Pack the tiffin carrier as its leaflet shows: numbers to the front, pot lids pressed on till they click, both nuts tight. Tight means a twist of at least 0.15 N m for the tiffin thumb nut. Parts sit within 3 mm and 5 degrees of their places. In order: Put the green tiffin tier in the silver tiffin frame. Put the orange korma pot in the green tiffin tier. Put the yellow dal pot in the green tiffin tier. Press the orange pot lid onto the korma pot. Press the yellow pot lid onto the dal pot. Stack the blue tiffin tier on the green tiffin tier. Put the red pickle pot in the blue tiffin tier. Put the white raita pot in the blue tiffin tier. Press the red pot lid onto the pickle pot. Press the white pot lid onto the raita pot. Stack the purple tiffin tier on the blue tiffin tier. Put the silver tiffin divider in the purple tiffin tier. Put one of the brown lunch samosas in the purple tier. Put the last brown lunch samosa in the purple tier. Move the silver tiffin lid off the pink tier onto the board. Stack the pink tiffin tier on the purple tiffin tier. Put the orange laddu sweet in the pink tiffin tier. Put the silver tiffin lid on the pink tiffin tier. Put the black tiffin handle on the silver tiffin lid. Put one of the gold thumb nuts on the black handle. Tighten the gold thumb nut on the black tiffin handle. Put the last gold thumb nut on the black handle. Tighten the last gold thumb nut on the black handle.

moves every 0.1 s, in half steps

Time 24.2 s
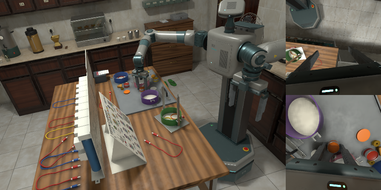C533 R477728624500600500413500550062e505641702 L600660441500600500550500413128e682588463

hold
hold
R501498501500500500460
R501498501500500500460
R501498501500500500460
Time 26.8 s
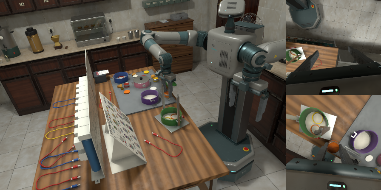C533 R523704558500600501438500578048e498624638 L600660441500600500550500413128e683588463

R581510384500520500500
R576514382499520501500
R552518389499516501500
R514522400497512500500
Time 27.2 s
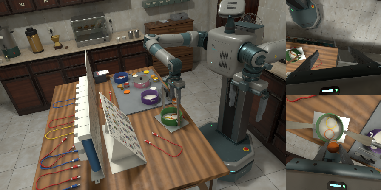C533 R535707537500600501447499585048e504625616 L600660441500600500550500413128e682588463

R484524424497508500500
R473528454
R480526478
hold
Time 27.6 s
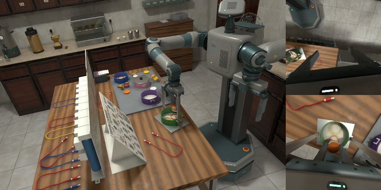C533 R532711529501600500450500586048e506629609 L600660441500600500550500413128e682588463

R494506500
hold
hold
hold
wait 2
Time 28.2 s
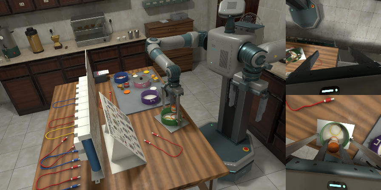C533 R532712528500600500449500586048e506630609 L600660441500600500550500413128e683588463

R501498504
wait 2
R501510504
R500526506
R500544506e500522494
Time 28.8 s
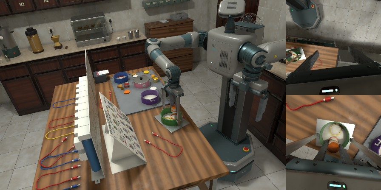C533 R532714529500600500449500586048e506631609 L600660441500600500550500413128e682588463

R501556504
R500554503
R501546501
R501538501
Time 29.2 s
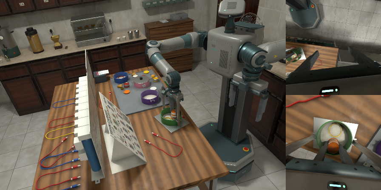C533 R531723529500600500449500586048e506635608 L600660441500600500550500413128e682588463

R501530501
hold
R501508504
hold
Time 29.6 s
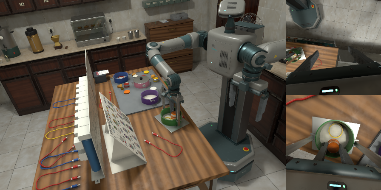C533 R531726529500600500449500586048e506638608 L600660441500600500550500413128e683588463

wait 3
R501498501
R500498500
hold
hold
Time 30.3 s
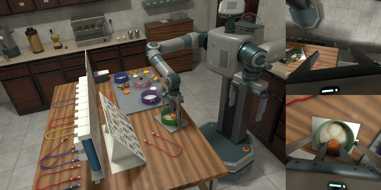C533 R531726529500600500449500586048e506638607 L600660441500600500550500413128e682588463

R501498501
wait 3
R501500501500500500514
hold
hold
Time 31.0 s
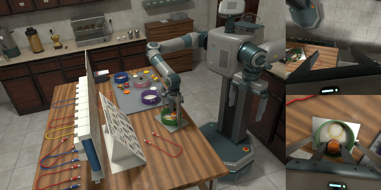C533 R531726528500600500449500586062e506638607 L600660441500600500550500413128e682588463

hold
R500492503
R501470504
R501440504
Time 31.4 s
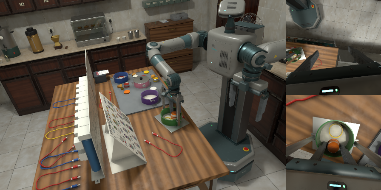C533 R531725528500600500449500586062e506637607 L600660441500600500550500413128e682588463

R508406506
R515386513
R532404544500498500500
R543434575500496500500
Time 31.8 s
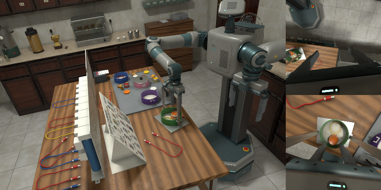C533 R534709532500600500449500586062e506628610 L600660441500600500550500413128e683588463

R529468607500494500500
R504484628500490500500
R481494638501490499500
R471498645501488499500e466494630
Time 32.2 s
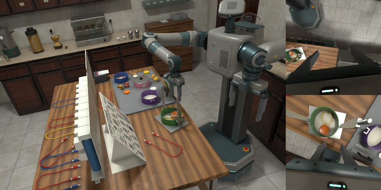C533 R536706548499600499446500584062e501624625 L600660441500600500550500413128e682588463

R468500645501488499500e471496636
R465500644501488499500e478500641
R465500644501488499500e485504645
R464502646501488499500e493508648
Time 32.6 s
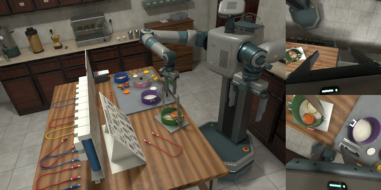C533 R529706573500600499439500580062e496624648 L600660441500600500550500413128e683588463

R465504644501488499500
R465506644501488499500
R464508643503488500500
R464508643501488501500
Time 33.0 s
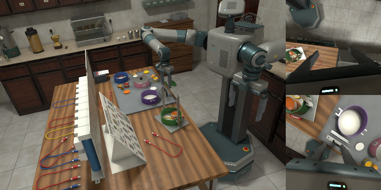C533 R524707593500600499435501576062e497626673 L600660441500600500550500413128e683588463

R464508643501488501500e540518657
R467508643500488500500e551522658
R467506643501488499500e561520656
R465506642501488499500
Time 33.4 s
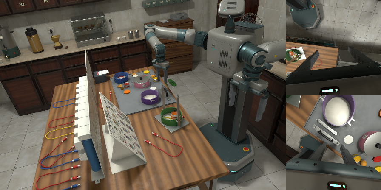C533 R518708616500600499430501571062e505630700 L600660441500600500550500413128e682588463

R465508642501488501500
R465508642501488501500
R465508642501488501500
R467508640503488500500
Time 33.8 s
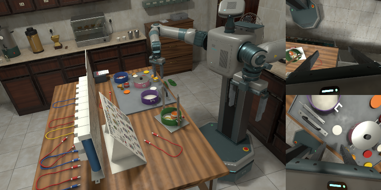C533 R511710641500600499424501566062e518635723 L600660441500600500550500413128e682588462

R468512633503488500500
R472516619503490500500
R477520590500492500500
R487522559
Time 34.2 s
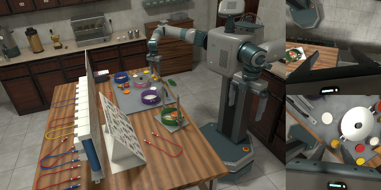C533 R507713659501600499421501561062e533641739 L600660441500600500550500413128e682588462

R493518531
R499510514501498501500
hold
R501500501
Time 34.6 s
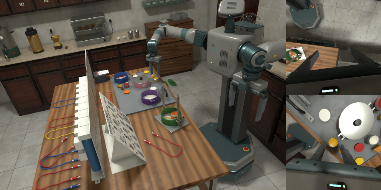C533 R506715662500600500420500560062e536642741 L600660441500600500550500413128e682588462

hold
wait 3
R503498497
hold
hold
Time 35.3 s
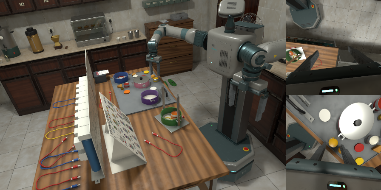C533 R506715661500600500420500560062e536642741 L600660441500600500550500413128e682588463

hold
hold
R501518499
R500538497
R500556497
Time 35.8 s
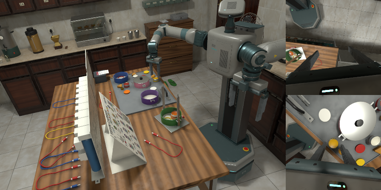C533 R506718661500600500420500560062e535642740 L600660441500600500550500413128e682588463

R499562499500502500500
R500556500
R501544501
R501528501
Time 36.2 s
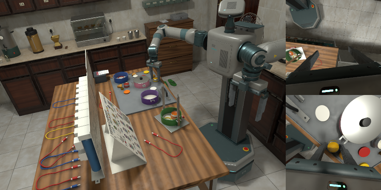C533 R506726661500600500421500561062e534644739 L600660441500600500550500413128e682588462

hold
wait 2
R503498500
hold
R503498500500500500460
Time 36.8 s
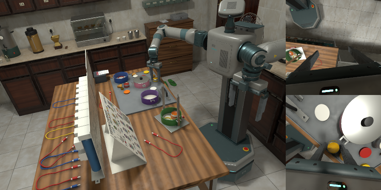C533 R506728661500600500421500561062e534644739 L600660441500600500550500413128e682588463

R501498501500500500460
R501498501500500500460
R501498501500500500490
R501486499500500500490
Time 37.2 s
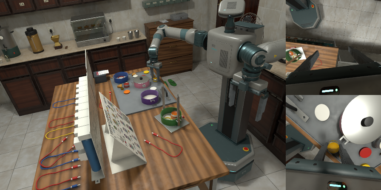C533 R506728661500600500421500561047e534644739 L600660441500600500550500413128e682588462

R502464496500500500490
R506438480e488482490 Le496500498
R514418454500504500500e468472472
R521412423500506500500e442462447
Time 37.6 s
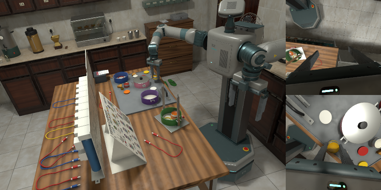C533 R507719656500600500421500562047e533642738 L600660442500600500550500413128e682588462

R531420395500510500500
R536436377500510500500
R539450366500512500500
R539458360500512500500e402450365
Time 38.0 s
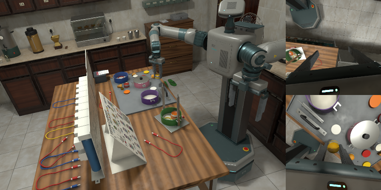C533 R511710640500600500425500566047e519635724 L600660441500600500550500413128e682588462

R541464359499512499500e409452352
R542466357499512499500e419448348
R542466357499512499500
R541466356499512501500
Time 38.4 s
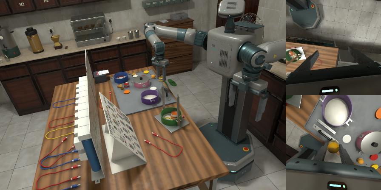C533 R518703614500600501430500571047e505627700 L600660441500600500550500413128e682588462

R542464357499512501500
R542466357499512501500e463460337
R542466357499512499500e475462338
R541468359499512499500e486466338
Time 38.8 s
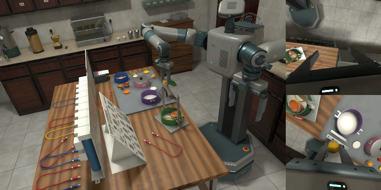C533 R524698591500600501435499576047e498620673 L600660441500600500550500413128e682588462

R539470357499512499500e494470344
R539474357497514500500
R541478356497514500500
R541482356499514501500
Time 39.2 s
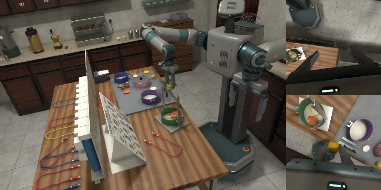C533 R530694567501600501441500581047e498616648 L600660441500600500550500413128e682588462

R541488356499512501500
R535492356499512501500
R525496354497512500500e540502361
R499498358497510500500
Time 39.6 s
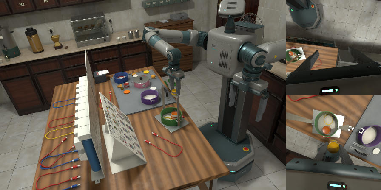C533 R536693543501600501447499585047e503615624 L600660441500600500550500413128e683588463

R467498367497508500500
R432510386
R407528406497504503500
R405556433
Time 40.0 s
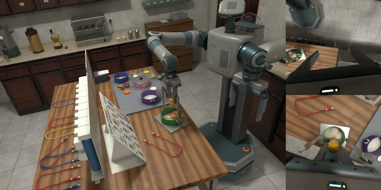C533 R526696525501600501449500586047e509618609 L600660441500600500550500413128e682588463

R425584458
R453590478
R475580493
R489556500
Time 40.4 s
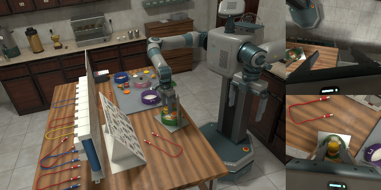C533 R518709520500600500450500586047e509628604 L600660441500600500550500413128e683588463

R496530504
R498512504
hold
hold
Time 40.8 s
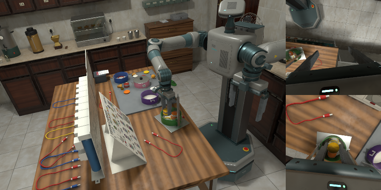C533 R518712520500600500450500586047e509630604 L600660441500600500550500413128e683588463

hold
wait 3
R500496506
hold
hold
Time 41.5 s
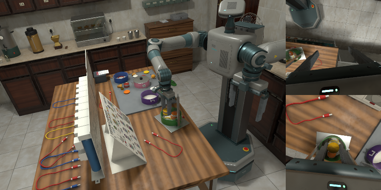C533 R518712520500600500450500586047e509630604 L600660441500600500550500413128e683588463

hold
hold
R503512503
R503528503
R503546503
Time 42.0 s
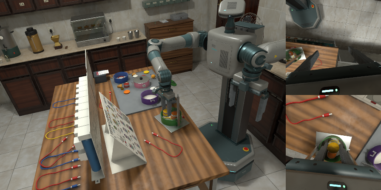C533 R518714520500600500450500586047e509631604 L600660441500600500550500413128e683588463

R501556504
R501554504
R500546503
R501538501
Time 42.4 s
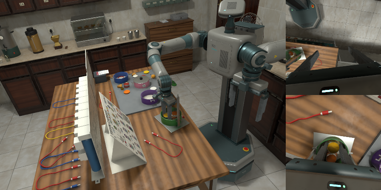C533 R518723520500600500449500586047e508636603 L600660441500600500550500413128e683588463

R500530503
hold
R500508503
hold
hold
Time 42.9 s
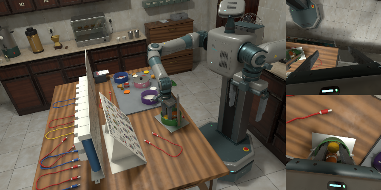C533 R518726520500600500449500586047e508639603 L600660441500600500550500413128e683588463

R500500503500500500510
R500500503500500500508
hold
R503498503
